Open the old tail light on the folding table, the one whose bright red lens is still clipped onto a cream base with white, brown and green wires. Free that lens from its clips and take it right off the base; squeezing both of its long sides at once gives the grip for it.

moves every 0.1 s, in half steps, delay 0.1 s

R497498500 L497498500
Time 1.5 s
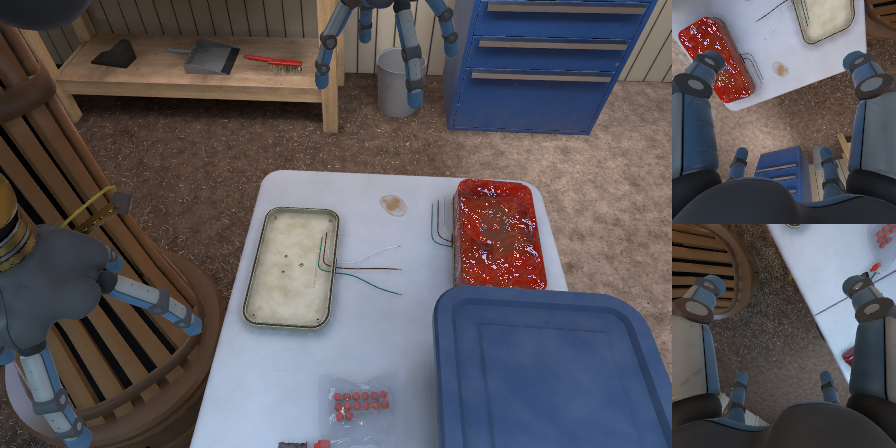C550 R428623311503600501514501401196t500390679i609500679m500609679r391500679e325562338 L520599417507600496404506472195t500610679i610500679m500390679r390500679e432538358

Li503500499r497500499
Li513500495r487500495
Li523500489r477500489
Li529500483r471500483
Li523500484r477500484
Li514500489r486500489
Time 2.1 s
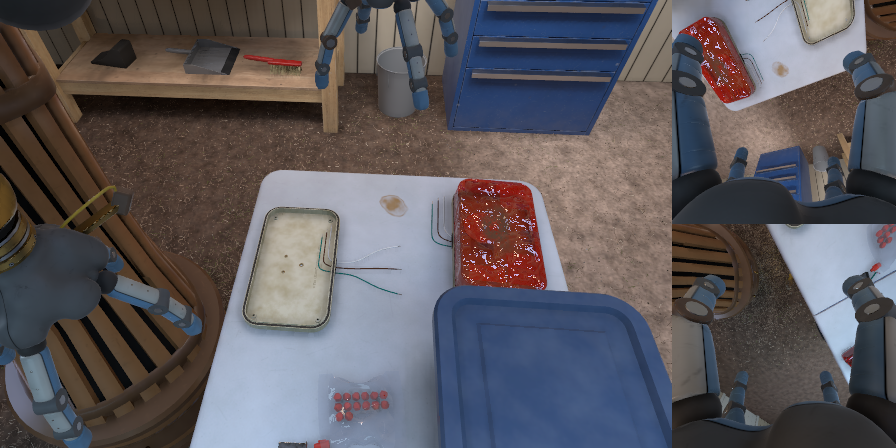C550 R428623311503600501514501401196t500390679i609500679m500609679r391500679e325562338 L520599417507600496404506472195t500610679i639500664m500390679r361500664e432538358

Li507500494r493500494
hold
hold
Rt500509504i495500502m500495502r505500502 Li501500499
Rt500544512i477502509m500477509r523501509
Rt500583508i450504512m499450512r550502512
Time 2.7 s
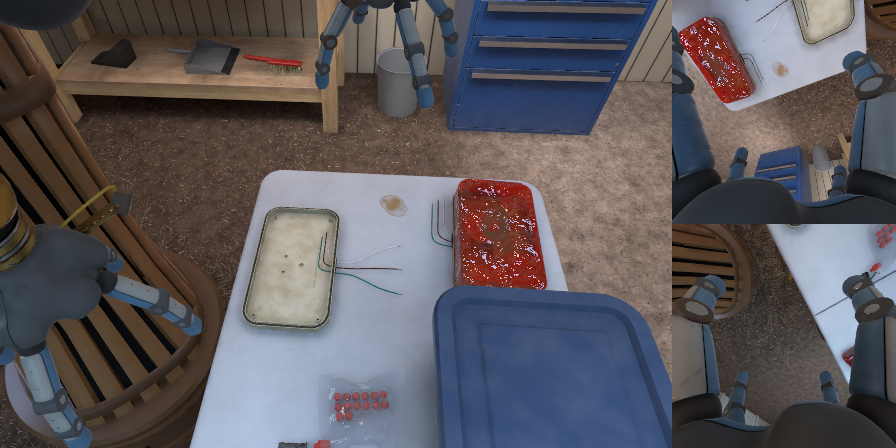C550 R428623311503600501514501401193t500395681i607500680m500607680r393500680e325562338 L520599417507600496404506472195t500610679i646500658m500390679r355500658e432538358

Rt500609488i439505510m499439510r561503510
Rt500594472i443504503m499443503r557503503
Rt500555474i466502499m500466499r534502499
Rt500521486i489500499m500489499r511501499
Rt500506495i499499499m500498499r501500499
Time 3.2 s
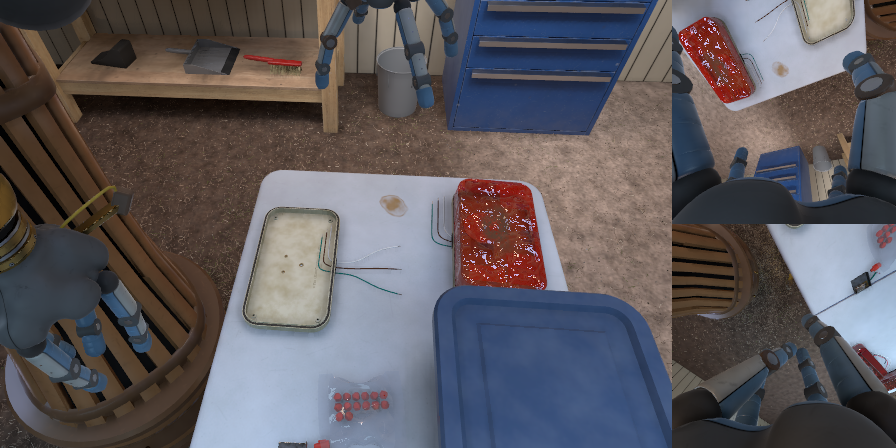C550 R428623311503600501514501401001t500519667i540505691m499540691r460503691e325562338 L520599417507600496404506472195t500610679i646500657m500390679r354500658e432538358

Rt500495504i494498490m500494490r506499490
Rt500490507i490496469m501491469r510497469
Rt500484511i497496448m501497448r503497448
Rt500480512i505497454m501504453r495497454
Ri509498472m501495463r491499472
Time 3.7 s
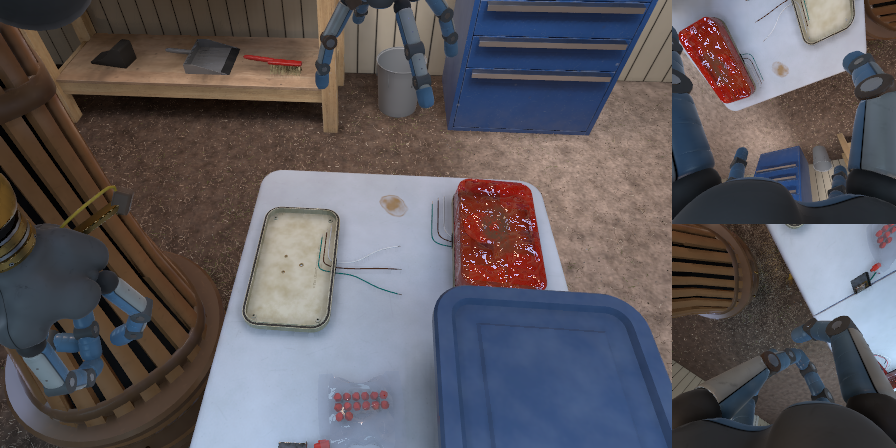C550 R428623311503600501514501401000t500523664i525502661m499536669r475501661e325562338 L520599417507600496404506472195t500610679i646500657m500390679r354500658e432538358

Ri506499494m500504489r494500494
Ri503500497m500503497r497500497
Rm500503499
Le493512512
Le480530533
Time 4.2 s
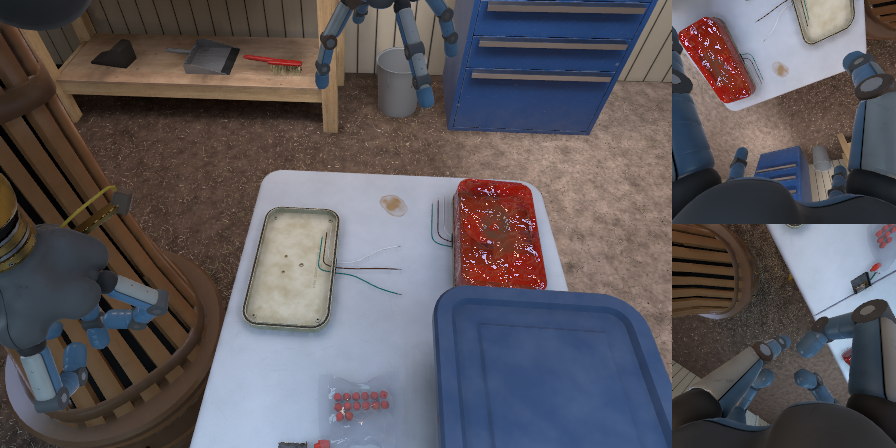C550 R428623311503600501514501401014t500500679i534500633m500534632r466500633e325562338 L520599417507600496404506472195t500610679i646500657m500390679r354500658e431539359

Le474540546
Le475542552
Le477540556
Le478536557
L497498500e481532557
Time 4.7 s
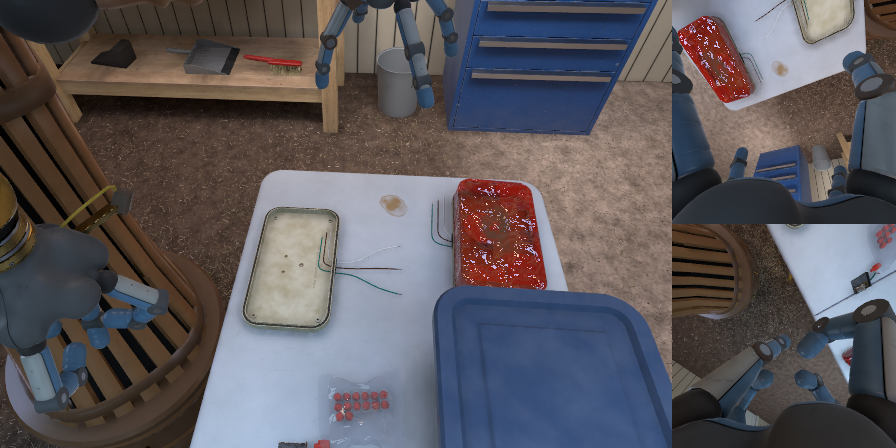C550 R428623311503600501514501401015t500500679i534500632m500534632r466500632e325562338 L520599417507600496404506472195t500610679i646500657m500390679r354500658e424549373

Le483530558
Le485528558
Le485526558
Le488522558
Le490520556
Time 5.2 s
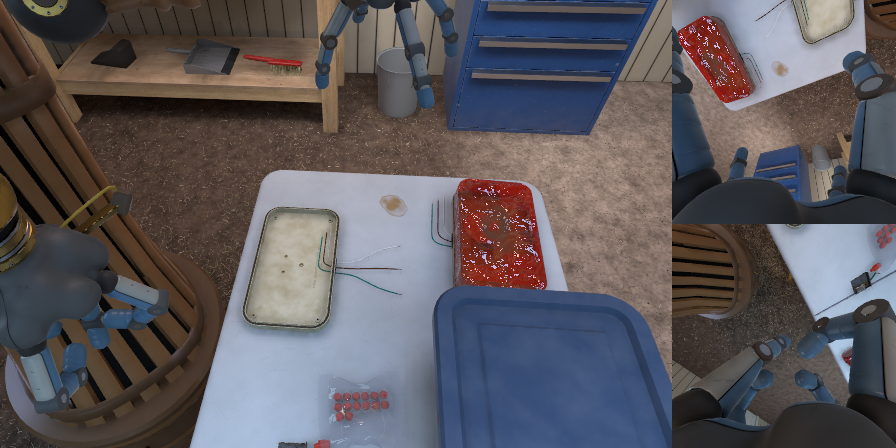C550 R428623311503600501514501401015t500500679i534500632m500534632r466500632e325562338 L520599417507600497404506472195t500610679i646500657m500390679r354500658e419557389

Le492518556
Le493514552
Le494510547
Le497510544
Le498508540
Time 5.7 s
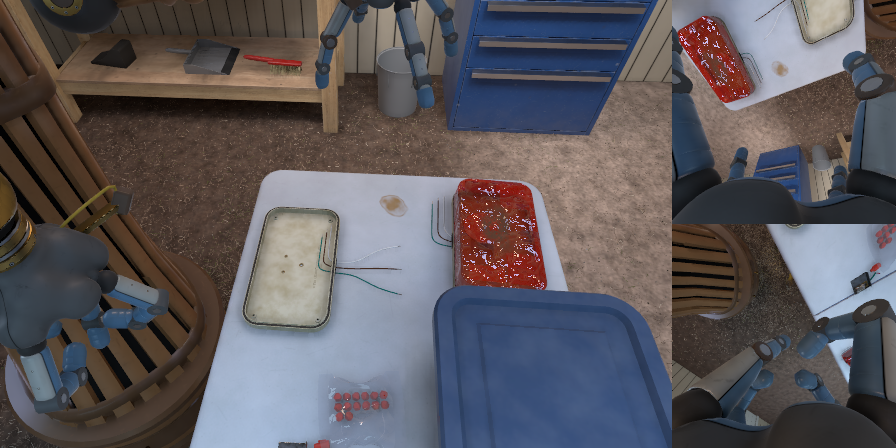C550 R428623311503600501514501401015t500500679i534500632m500534632r466500632e325562338 L520599417507600496404506472195t500610679i646500657m500390679r354500658e417561403

hold
hold
hold
hold
hold
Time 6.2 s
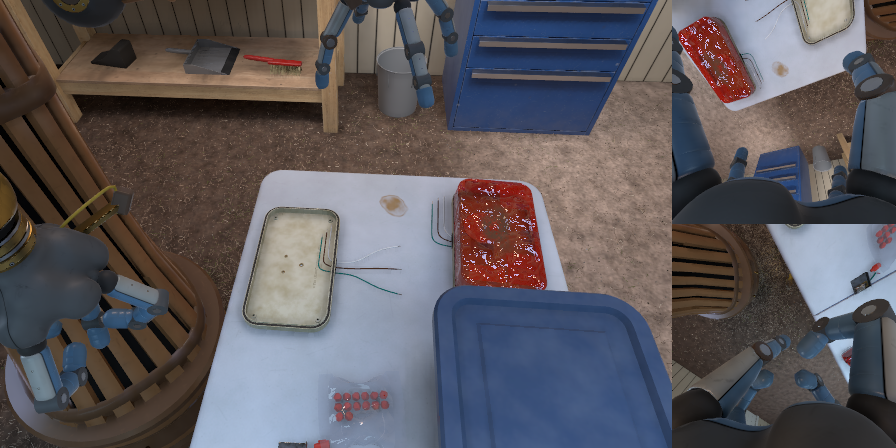C550 R428623311503600501514501401015t500500679i534500632m500534632r466500632e325562338 L520599417507600496404506472195t500610679i646500657m500390679r354500658e417561406

L497498500
L501500498e502500504
L505502494500502497500e503500505
L509504495e504500498
L513506490499504494500
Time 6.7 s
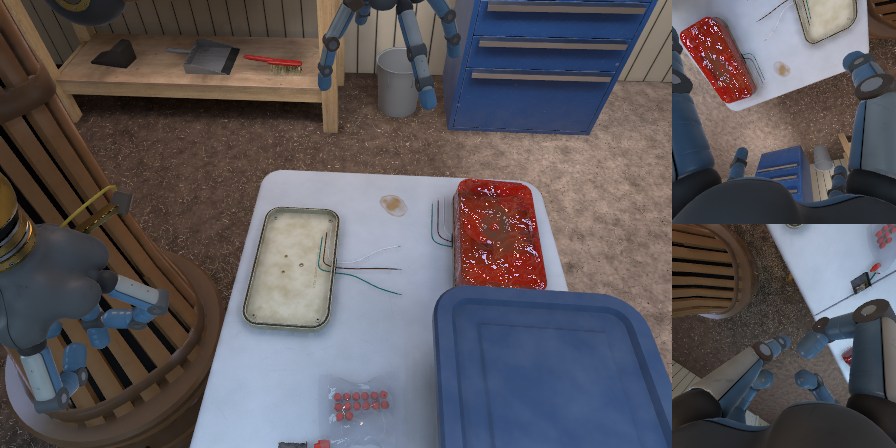C550 R428623311503600501514501401015t500500679i534500632m500534632r466500632e325562338 L522600416508600496404507473195t500610679i646500657m500390679r354500658e417561407

L517506486499504494500
L521508484499504494500e508498496
L524510484501506493500e509498502
L525512482501506493500e507500504
L529512477499506492500e509500502
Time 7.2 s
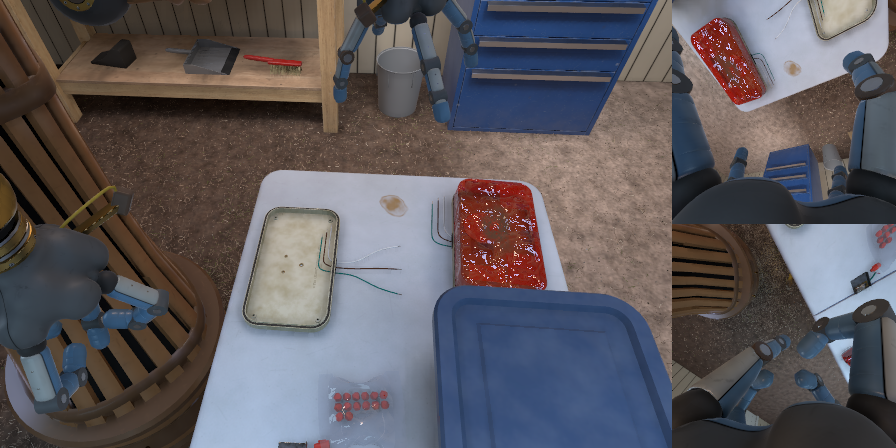C550 R428623311503600501514501401015t500500679i534500632m500534632r466500632e325562338 L529603411513599496403512477195t500610679i646500657m500390679r354500658e419561407

L532514477501506490500e509498502
L535516474499508489500e509498502
L534516471499508489500e509498505
L534518471500508487500e511500506
L536518473500508487500e511498506
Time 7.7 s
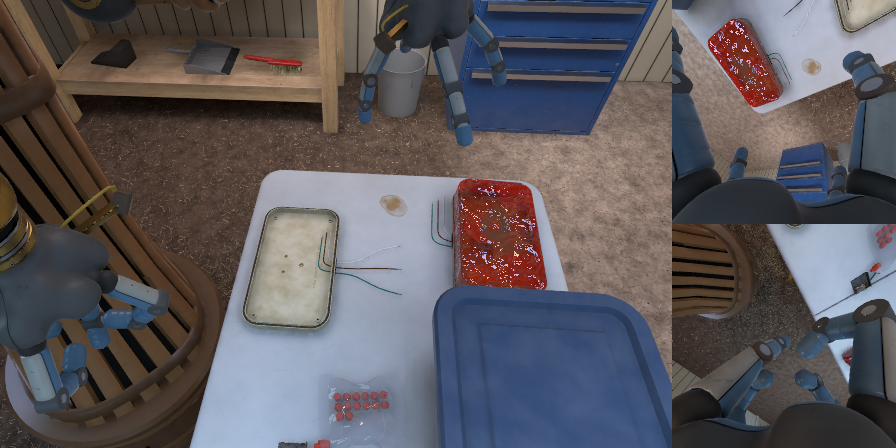C550 R428623311503600501514501401015t500500679i534500632m500534632r466500632e325562338 L539608404521598495403520484195t500610679i646500657m500390679r354500658e422560408

L536518473500508487500e511498506
L534520471500508487500e512498507
L533522470500508487500e512500507
L533522470500510487500e512498507
L531522472500510487500e511498509
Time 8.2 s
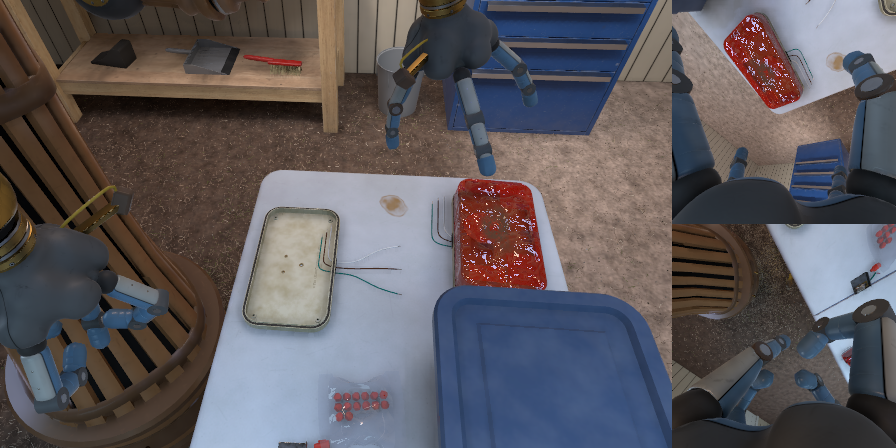C550 R428623311503600501514501401015t500500679i534500632m500534632r466500632e325562338 L550615397530595494405530492195t500610679i646500657m500390679r354500658e425560409

L527524473500508487500e511498509
L525524476499508489500e511498509
L522524477501508490500e509498510
L521526478501508490500e509500510
L519526480501508490500e508500512
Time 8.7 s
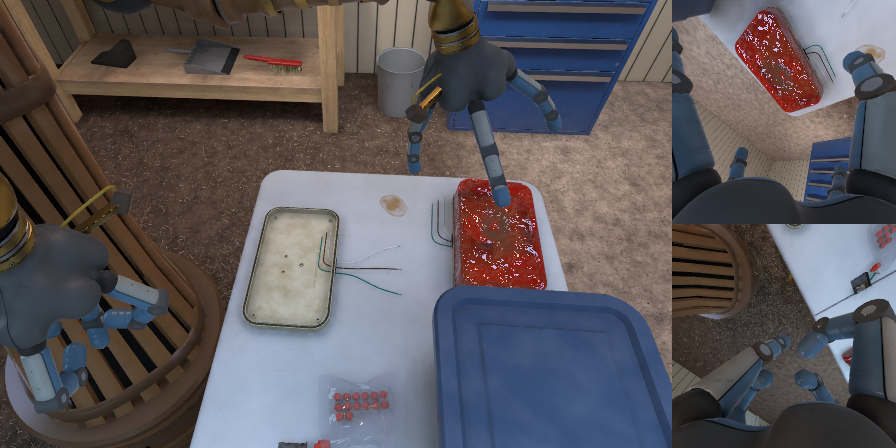C550 R428623311503600501514501401015t500500679i534500632m500534632r466500632e325562338 L558623390538592492407538500195t500610679i646500657m500390679r354500658e428560412

L515526482501508490500e507498511
L510526485501508490500e505498509
L509526486501508490500e505498509
L506526489501506493500e507500511
L505524491501506493500e508500509
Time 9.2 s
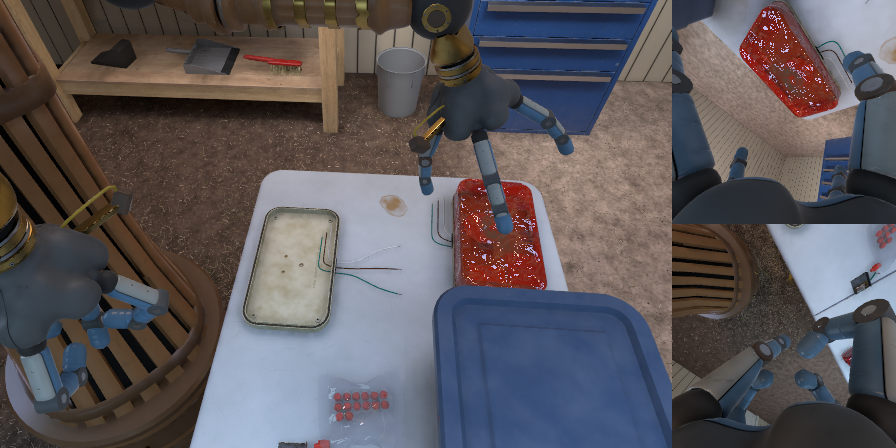C550 R428623311503600501514501401015t500500679i534500632m500534632r466500632e325562338 L562630386544589491411545507195t500610679i646500657m500390679r354500658e430559415

L504522493501506493500e505500509
L502520494499504494500e506498508
L500518497501504496500e506498508
L498516496501504496500e505498507
L497514497e505500504
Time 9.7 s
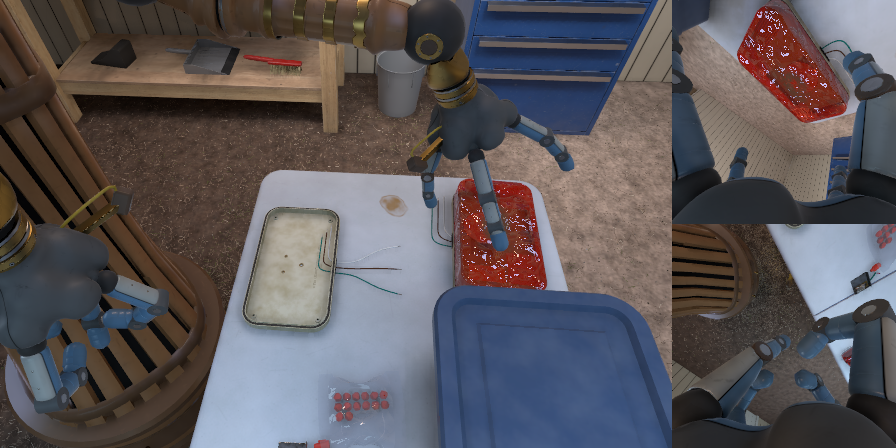C550 R428623311503600501514501401015t500500679i534500632m500534632r466500632e325562338 L564636384547588490413548511195t500610679i646500657m500390679r354500658e430559417

L498510499500502497500e505500504
L498506499
L497504500
L497502500
hold
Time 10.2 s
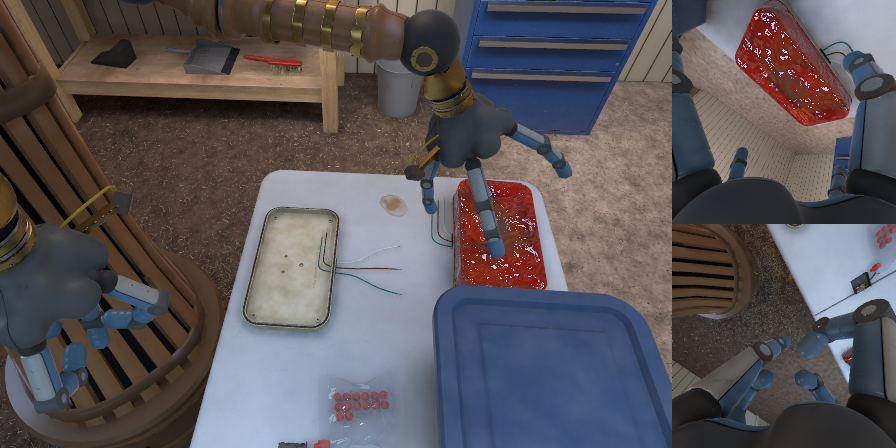C550 R428623311503600501514501401015t500500679i534500632m500534632r466500632e325562338 L564639384548587489414549512195t500610679i646500657m500390679r354500658e430559418

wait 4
L494494501
hold
hold
hold
R515504513498494496500 Lt500497500m500503500
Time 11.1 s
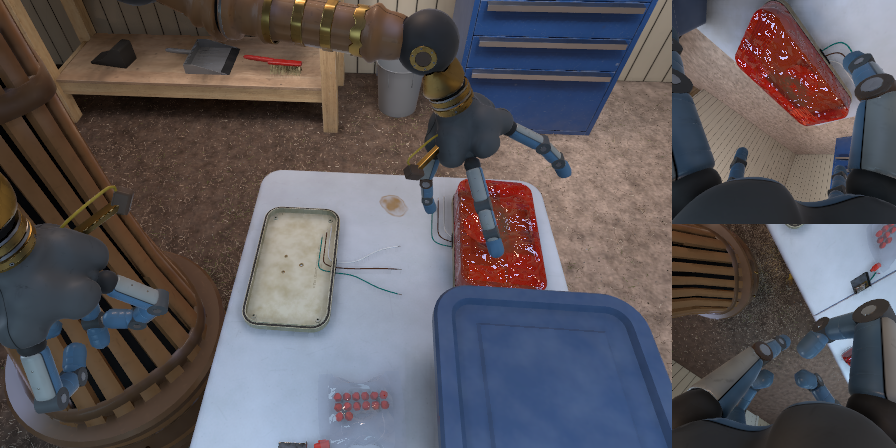C550 R428623311503600501514501401015t500500679i534500632m500534632r466500632e325562338 L564639384548587489414550512195t500610679i646500657m500390679r354500658e430559418

R535508527495488493500 Lt500491500m500509500
R552512538492480491500 Lt500492501m500504501
R561514546492474488500 Lt500494502i497500503m500509503r502500502
R562514547492470485500 Lt500502500i500500501m500501500r499500500
R559512544491470482500 Lt500500499m500502499
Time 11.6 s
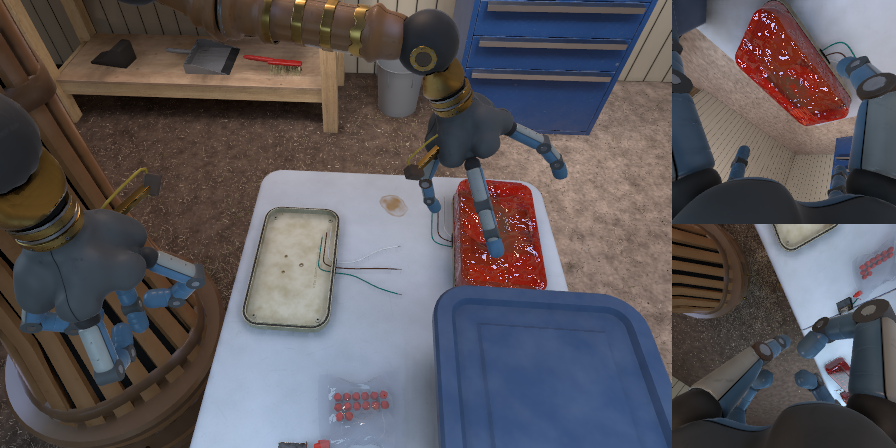C550 R441627320511599497530494405015t500500679i534500632m500534632r466500632e330561339 L564639384548587489414549512183t500601680i645500658m500398681r355500658e430559418

R556512542491470482500 Lt500499498i501500499m500500498
R555512540491468482500 Lt500497499m500502499
R553512539491468482500 Lt500498500m500503500
R552512538490470484500 Lt500489502i499500501m500517503r502500502
R550510537488470483500 Lt500499500i502500498m500501500r499500499
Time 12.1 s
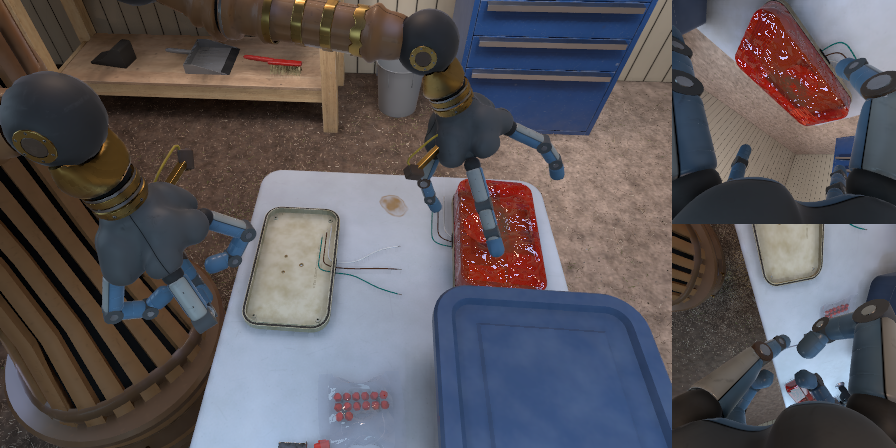C550 R457631331526596494554481418015t500500679i534500632m500534632r466500632e335560339 L564639384548587489414550512178t500599679i643500660m500402679r355500658e430559418

R549510535490468481500 Lt500496501i502500498m500507501r500500499
R549510535491468482500 Lt500504499i503500497m500493498r498500498
R549510535491470482500 Li504500496r497500497
R550512537491470482500
R550512537490468484500
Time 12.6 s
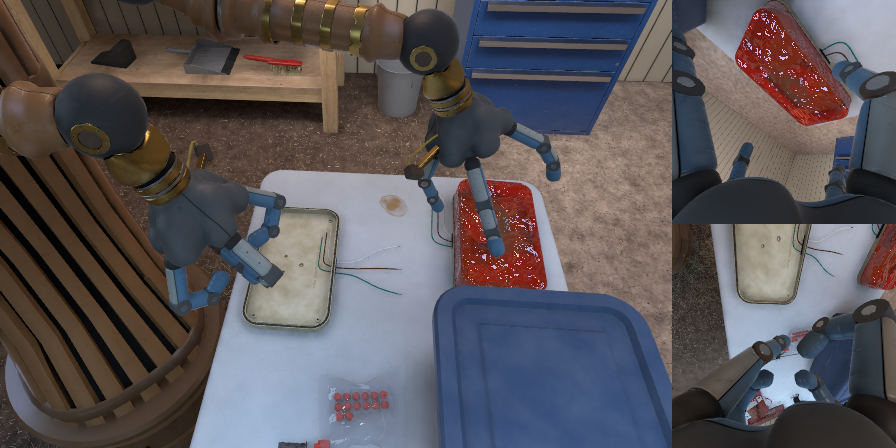C550 R472634341541591495571465439015t500500679i534500632m500534632r466500632e339559340 L564639384548587489414550512173t500597679i643500661m500404679r357500660e430559418

R553510536490468484500 Li505500496
R555512538491468482500 Li503500497
R558512540491470482500 Li503500497
R561512543490470484500 Li501500499
R561512543492472485500
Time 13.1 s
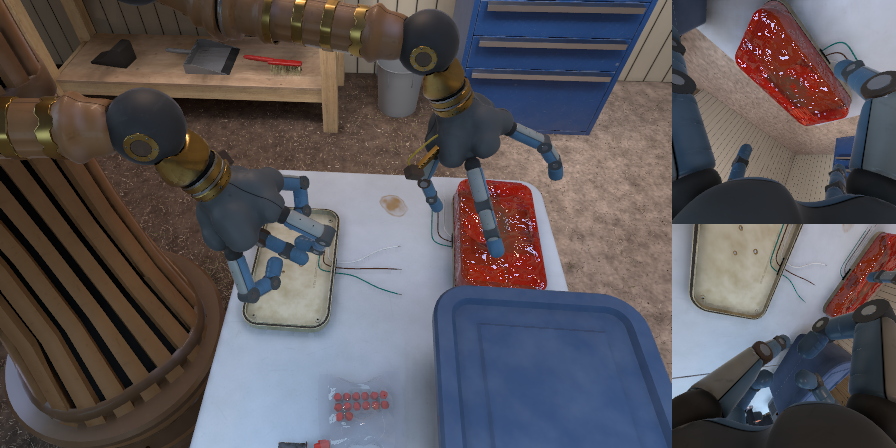C550 R488638352554584501579450465015t500500679i534500632m500534632r466500632e350555340 L564639384548587489414550512175t500598679i646500658m500403679r357500660e430560418

R556512539493474486500
R547510534496480489500
R536504525496486492500
R520500514498492496500
hold
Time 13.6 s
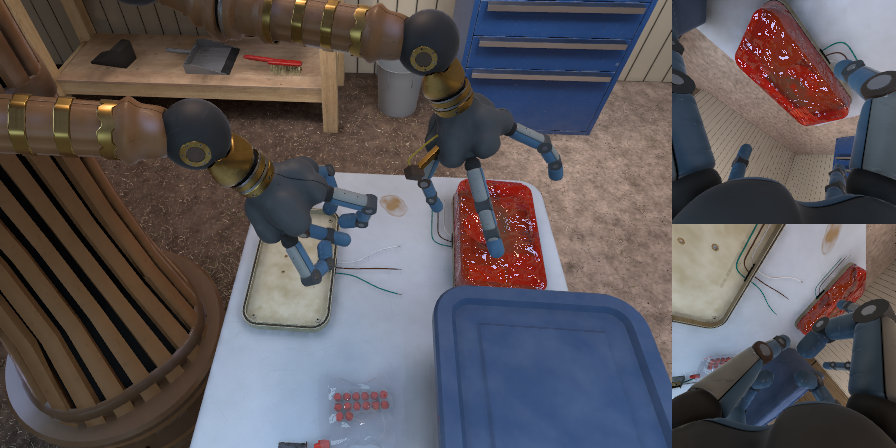C550 R502641362561579507579441483015t500500679i534500632m500534632r466500632e363549340 L564639384548587489414549512175t500598679i646500657m500403679r356500660e430560418

hold
hold
hold
hold
R496498502
hold
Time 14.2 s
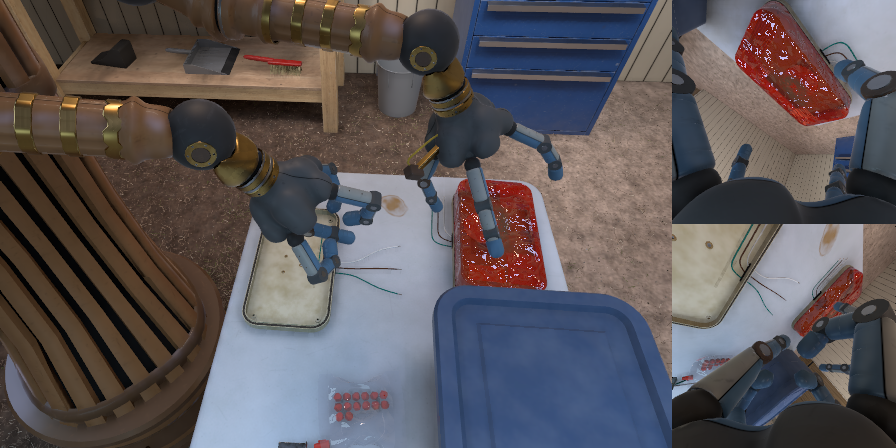C550 R502641362561579508579441484015t500500679i534500632m500534632r466500632e362549340 L564639384548587489414549512175t500598679i646500657m500403679r356500660e430560418

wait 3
R496496502 L497496500
hold
Re501508498 Le504508501
hold
Re498518499 Le503516503
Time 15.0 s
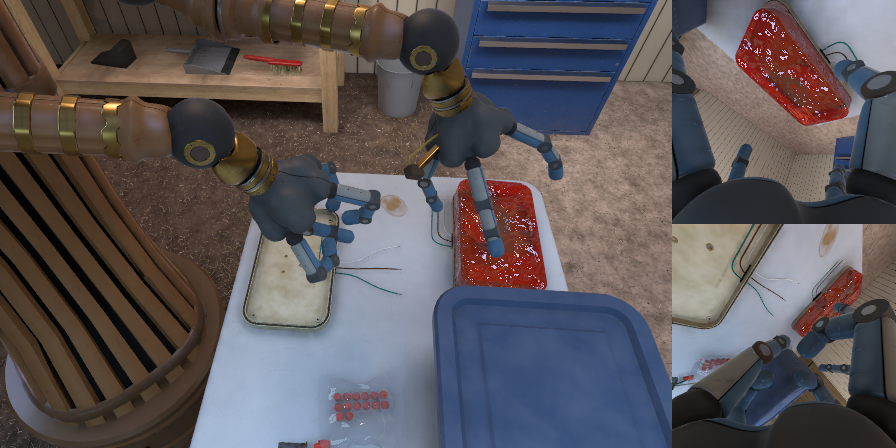C550 R502641362561579508579441484015t500500679i534500632m500534632r466500632e361551340 L564639384548587489414550512175t500598679i646500657m500403679r356500660e429561418

R498496499e498520499 Le504518501
Re497524497 L497498500500502500500e503522500
Re500522497 Le503520500
Re498524499 Le503522500
R497496500e497528497 Le503526500
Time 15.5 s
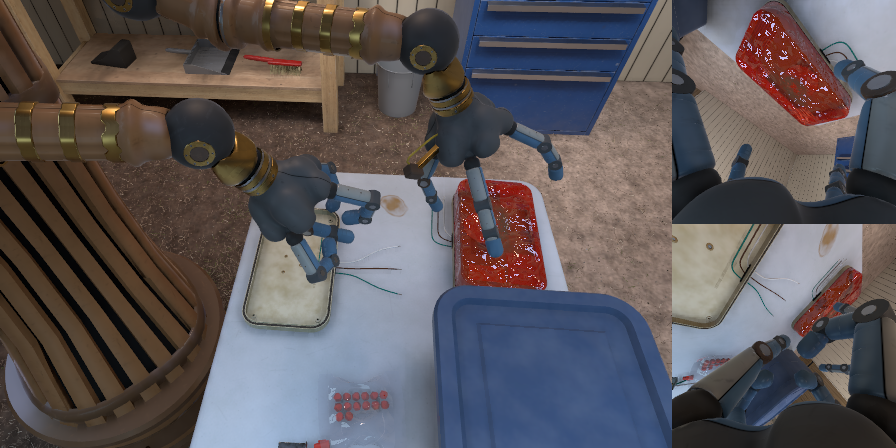C550 R502641362561579508579441484015t500500679i534500632m500534632r466500632e360556340 L564639384548587489414550512175t500598679i646500657m500403679r356500660e429566418

Re497530497 L497496500e503528500
Re497532497 Le504530501
Re500534497 Le504532501
Re500536497 Le506534499
Re500538497 Le506536499
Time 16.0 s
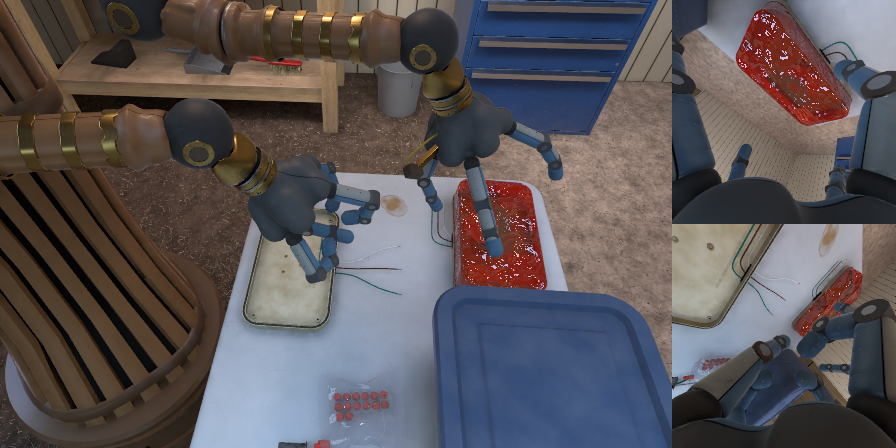C550 R502641362561579508579441484015t500500679i534500632m500534632r466500632e357568339 L564639384548587489414550512175t500598679i646500657m500403679r356500660e428576419

Re500538497 Le506536499
Re501538498 Le507538501
Re501540498 Le508538499
Re503540497 Le508540499
Re503540497 Le510540501
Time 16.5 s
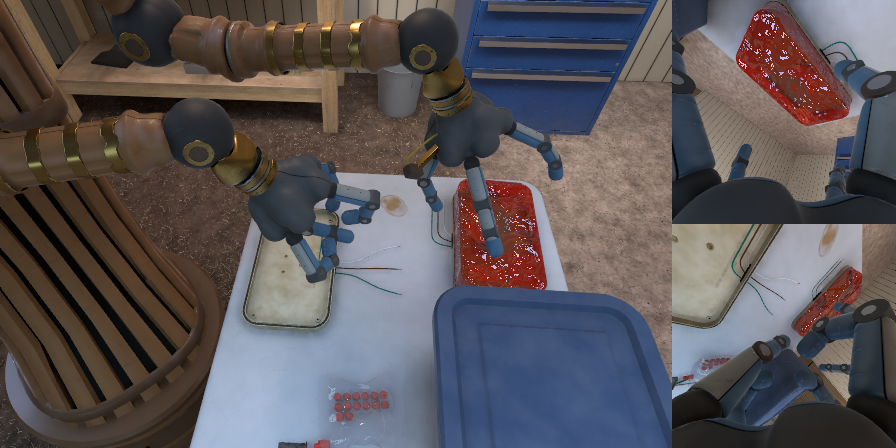C550 R502640362561579508579441484015t500500679i534500632m500534632r466500632e356577339 L564638384548587489414550512175t500598679i646500657m500403679r356500660e428585419

Re505540497 Le511538499
Re505538497 Le511538499
Re507538498 Le511538499
Re507538498 Le513538500
Re508538496 Le514538499
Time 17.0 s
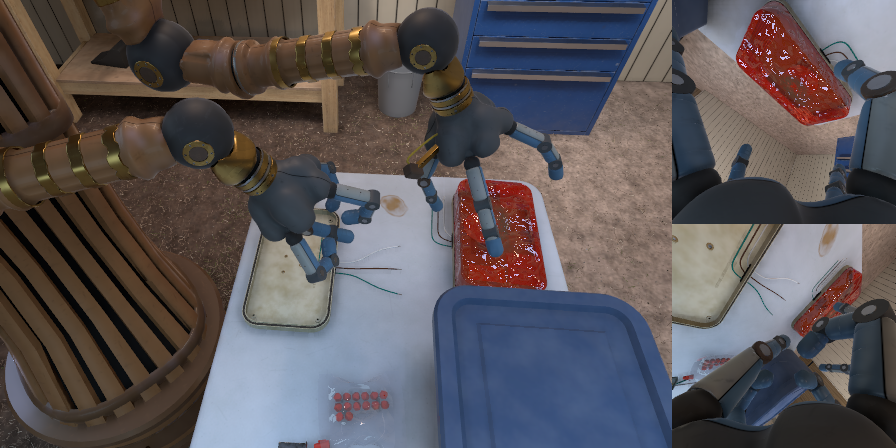C550 R502641362561579508579441484015t500500679i534500632m500534632r466500632e356591338 L564638384549587489414550512175t500598679i646500657m500403679r356500660e430598419

Re508538496 Le514538499
Re510538498 Le516538500
Re510536498 Le516538500
Re511536496 Le517536498
Re513534497 Le517536498
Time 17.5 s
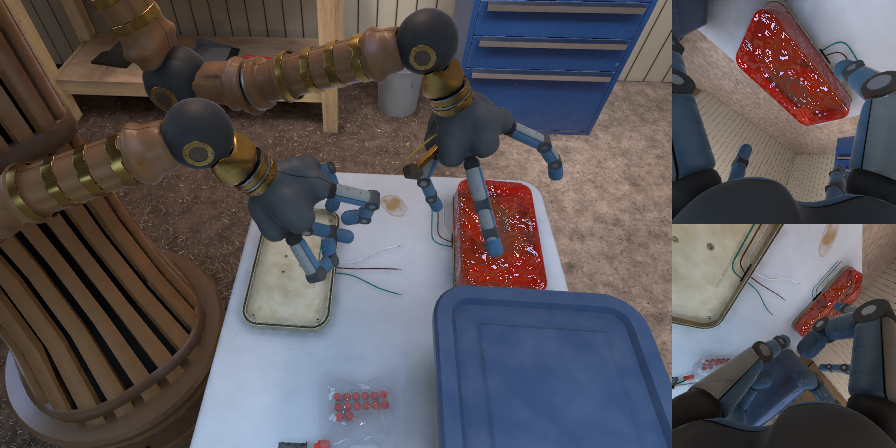C550 R502641362561579508579441484015t500500679i534500632m500534632r466500632e357602337 L564638384549587489414550512175t500598679i646500657m500403679r356500660e433609418

Re513534497 Le517536498
Re513534497 Le518534500
Re514534496 Le518534500
Re514534496 Le520534498
Re514534496 Le520534498
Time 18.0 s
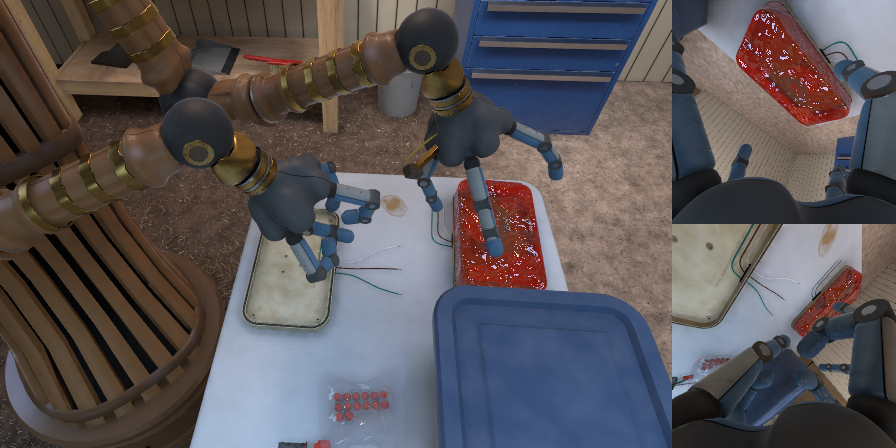C550 R502640362561579508579441484015t500500679i534500632m500534632r466500632e359610337 L564638384549587489414550512175t500598679i646500657m500403679r356500660e436617418

Re515532497 Le521534499
Re515532497 Le521532499
Re515532497 Le523532498
Re517532496 Le523532498
R497500500e514526496 Le520528498
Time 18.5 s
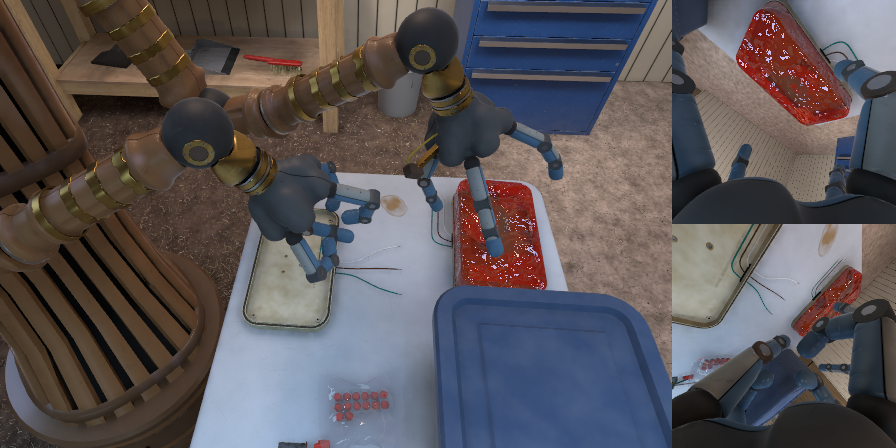C550 R502641362561579508579441484015t500500679i534500632m500534632r466500632e363621336 L564638384549587489414550512175t500598679i646500657m500403679r356500660e442628418

Re513520497 Le517522498
Re513518497 Le514518499
Re513516497 L497500500e514518499
Re510514498 Le513516500
Re510512498 Le511512499
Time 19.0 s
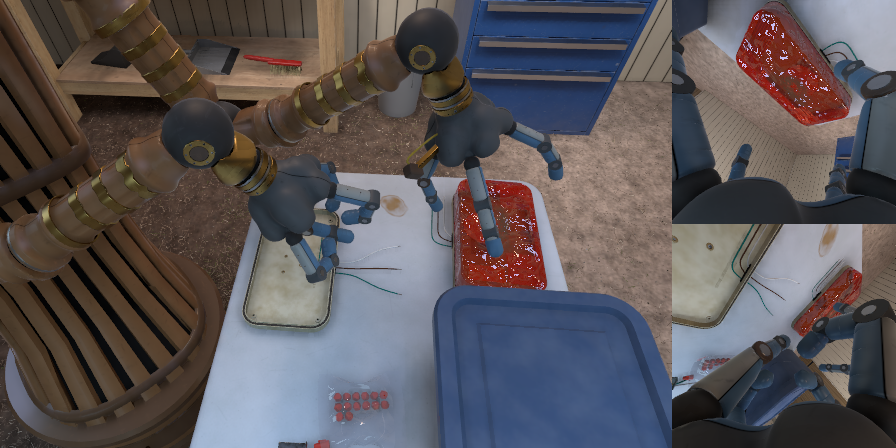C550 R502641362561579508579441484015t500500679i534500632m500534632r466500632e365626336 L564639384548587489414550512175t500598679i646500657m500403679r356500660e445633418

Re508510499 Le511510499
hold
Re507506498 Le506508499
L497500500
hold
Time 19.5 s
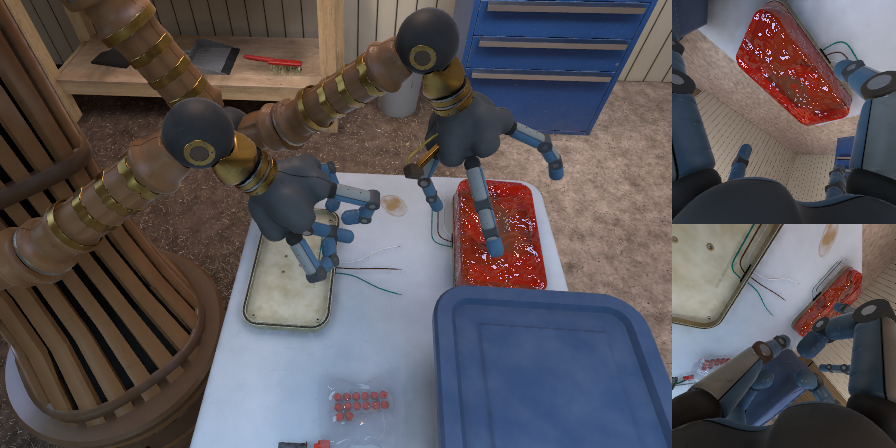C550 R502641362561579508579441484015t500500679i534500632m500534632r466500632e366629336 L564639384548587489414550512175t500598679i646500657m500403679r356500660e447636417

hold
R497500500
hold
hold
R513518503498496496500 L510512498504500511500
R526536506494494492500 L521526497506500524500
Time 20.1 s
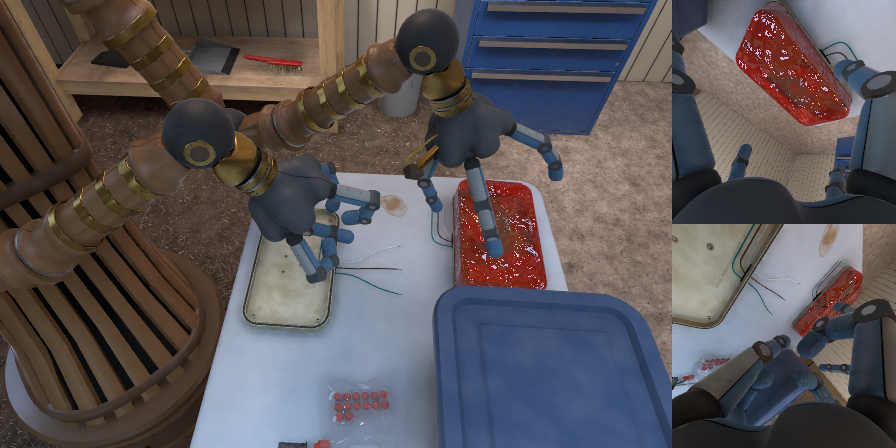C550 R503642362562578508578440485015t500500679i534500632m500534632r466500632e366629336 L564640383546588490413547513175t500598679i646500657m500403679r356500660e449635417

R533548507492490491500 L527530496507500529500
R535548508490488487500 L524528496507500532500
R535548508490488484500 L519526495509500533500
R534548510490488484500 L518526494509500533500
R536546509490488487500 L517532496507500532500
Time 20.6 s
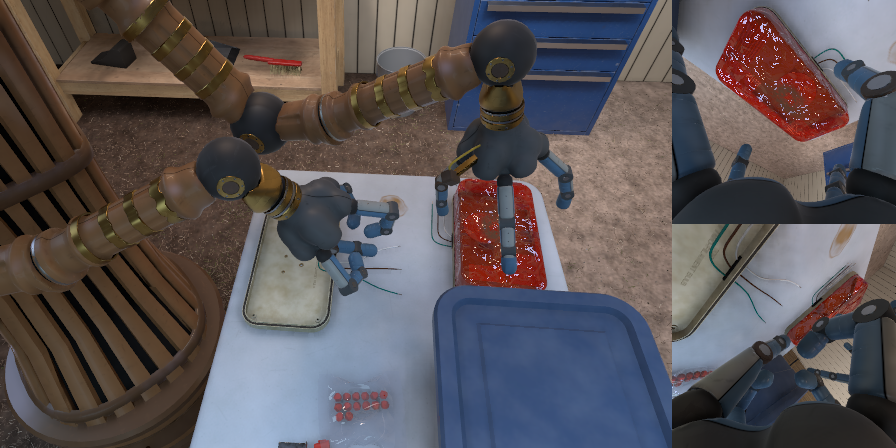C550 R514655364569572508572431498015t500500679i534500632m500534632r466500632e366629336 L570649382517599496403517515175t500598679i646500657m500403679r356500660e468623414

R539542509490488487500 L515536497506500531500
R544538510492490488500 L510542498505500519500
R546536510495492491500 L503546500504500508500t500497500m500503500r498500498
R548530511 L499544502t500495500m500505500
R548524511 L497536500t500495500
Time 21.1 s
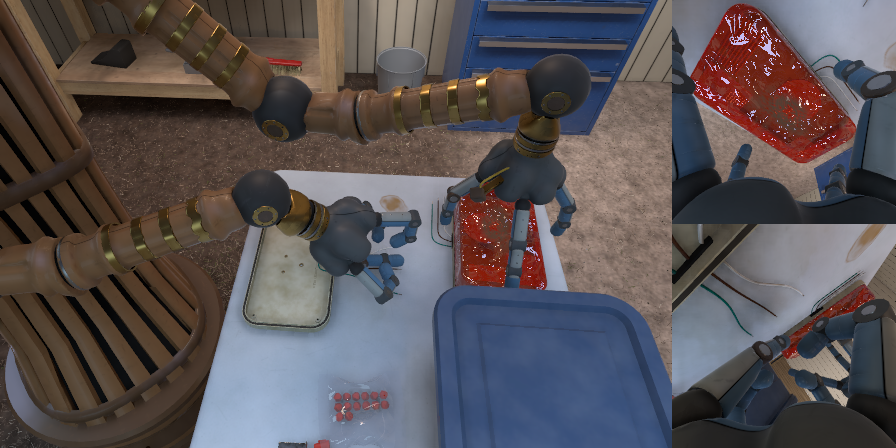C550 R527666367574567509566426508015t500500679i534500632m500534632r466500632e373624337 L573662382500600500401500515170t500595679i646500657m500405679r357500660e475616412

R545518512 L497530500498500499500m500505500r497500497
R539512509 L497522500t500495500m500507500
R531508510 L497510500t500491500m500512500
R523506506 Lt500491500m500512500
R512502505 Lt500492500m500512500
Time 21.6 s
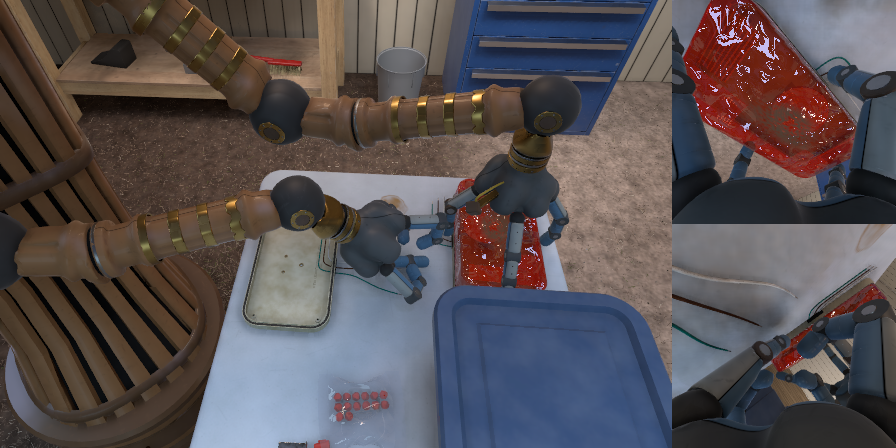C550 R537670370574567510566425508015t500500679i534500632m500534632r466500632e382617339 L573667382500600500401500515151t500587679i646500657m500415679r358500661e474617412

R502498501 Lt500494500m500512500
Lt500495500m500499500
Lt500502500i499500501m500506500
Lt500493500i495500505m500520499r500500499
Lt500484500i493500506m500534497r504500503
Lt500479499i492500506m500535495r507500505
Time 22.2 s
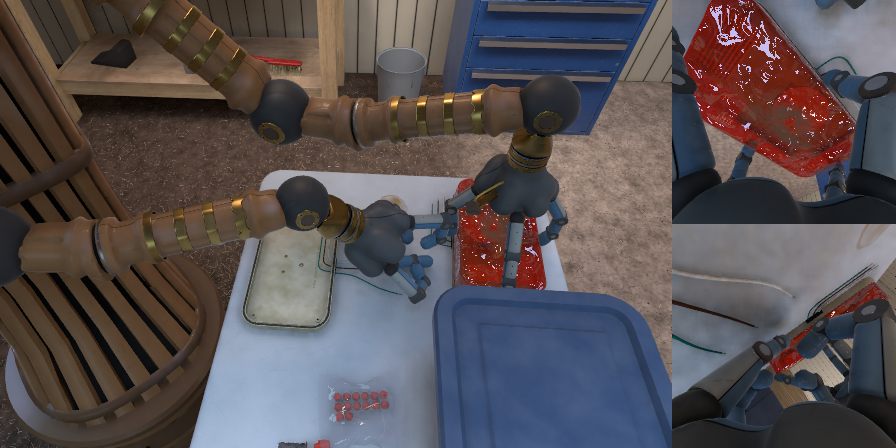C550 R538670370574567510566425508015t500500679i534500632m500534632r466500632e384615340 L573667382500600500401500515141t500582679i644500659m501422679r359500662e474617412

Lt500474498i490500508m498537494r508500506
Li490500508r509499507
Li489500508r510500507
Li489500508m498537494
R496496499
Li492500506r510500508
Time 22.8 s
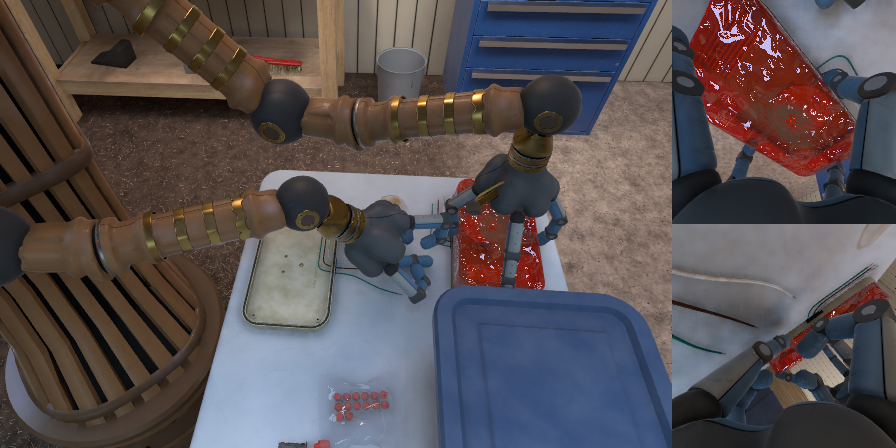C550 R538670370574567510566425508015t500500679i534500632m500534632r466500632e384615340 L573667382500600501401500516139t500582679i641500662m501423679r361500663e474617411

hold
hold
R513502503
R526508506
R530508504
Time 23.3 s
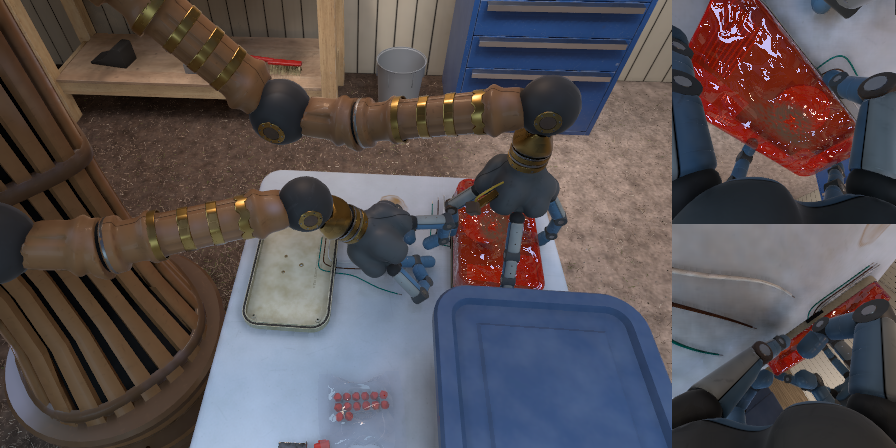C550 R541671370574567510566425508015t500500679i534500632m500534632r466500632e387612341 L573667382500600501401500516139t500582679i641500662m501423679r361500663e474617411

R527506502
R524500499
R520498498
R514498499
R511496496
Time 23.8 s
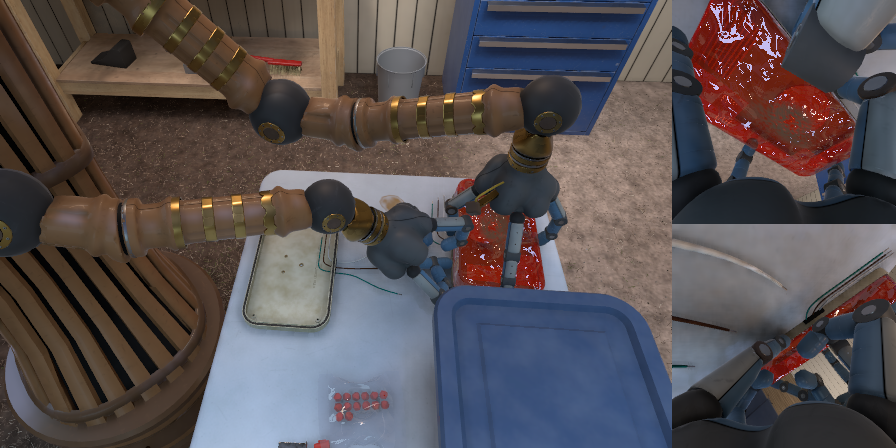C550 R548673371574567510566426508015t500500679i534500632m500534632r466500632e395603345 L573667382501600500401500515139t500581679i641499662m500422679r360500663e474617411

R510496498 L492498501
R508496496 L489498501
R507498498 L486496501
L483494502t500479498m499541494r511500508
R506498499 L483494502
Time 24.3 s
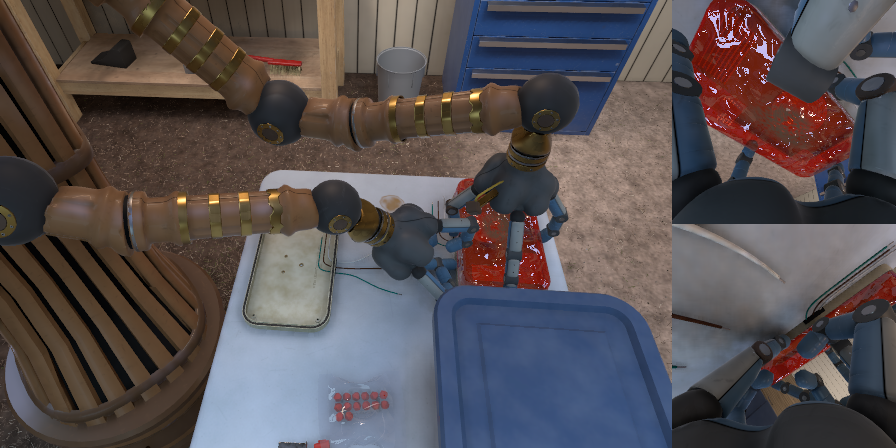C550 R550673370574567510567426508015t500499679i534500632m500534632r466500632e397600346 L573666382502600500401502513139t500577679i640497663m498418679r360500663e473618412

L483494502t500482498i492503506m501543494
R506496499 L484494500
L483494499m503544494
Lt500481498
Rt500501499 Lt500482498i492502506
